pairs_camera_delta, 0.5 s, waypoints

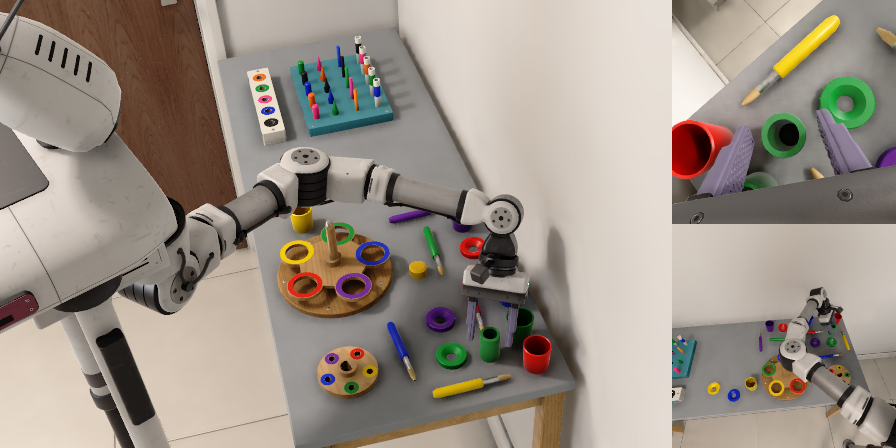R 277 202 1652, -7 98 20, -95 -13 29, 58. Base. Camera 1334, -10 -74 -67

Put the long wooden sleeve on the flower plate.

position x=+0 y=+0 z=+0 rotation rx=+0.0 ry=+0.0 rz=+0.2 grip=-29 | base forward=+0 left=+0 turn_left=+0.0
